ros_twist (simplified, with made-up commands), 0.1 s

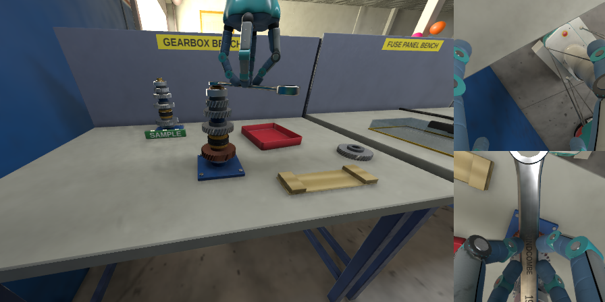R 411 -208 247, 0 2 -100, 65 76 1, 21, tips 0 -16 122, 18 0 123, 0 18 123, -19 0 123. L 389 107 342, 0 0 -100, 0 -100 0, 126, tips 0 73 123, 73 0 123, 0 -73 123, -73 0 123. Base. Camera 158 -41 259, 79 -40 -46, -45 -89 0

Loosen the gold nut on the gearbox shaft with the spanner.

right_twist: {linear: {x: 0.011, y: -0.049, z: -0.003}, angular: {x: -0.01, y: -0.02, z: 0.42}}
right_gripper: {position: 0.006}
right_thumb: {thumb_x: 0.000, thumb_y: 0.000, thumb_z: 0.000}
right_index: {index_x: 0.000, index_y: 0.000, index_z: 0.000}
right_middle: {middle_x: 0.000, middle_y: 0.000, middle_z: 0.000}
right_ring: {ring_x: 0.000, ring_y: 0.000, ring_z: 0.000}
left_twist: {linear: {x: 0.000, y: 0.000, z: 0.000}, angular: {x: 0.00, y: 0.00, z: 0.00}}
left_gripper: {position: 0.126}
left_thumb: {thumb_x: 0.000, thumb_y: 0.000, thumb_z: 0.000}
left_index: {index_x: 0.000, index_y: 0.000, index_z: 0.000}
left_middle: {middle_x: 0.000, middle_y: 0.000, middle_z: 0.000}
left_ring: {ring_x: 0.000, ring_y: 0.000, ring_z: 0.000}
cmd_vel: {linear: {x: 0.000, y: 0.000}, angular: {z: 0.00}}
